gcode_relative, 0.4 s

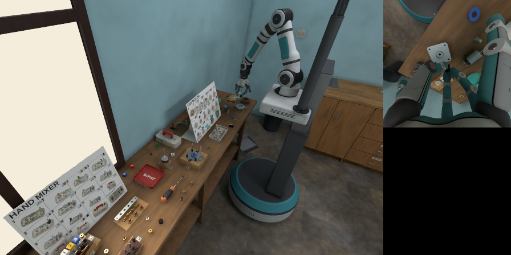R 402 -150 150, 1 0 -100, 99 -17 0, 9, tips 0 -11 147, 102 -33 138, 8 11 147, -8 11 147, -102 -33 138. Base. Camera -35 1389 958, 41 -69 -60, -85 -52 2

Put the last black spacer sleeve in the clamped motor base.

G91 G1 X0.0 Y0.4 Z0.1 A0.0 B0.0 C0.0 S0.0
M100 (base) -1.8 106.9 0.0
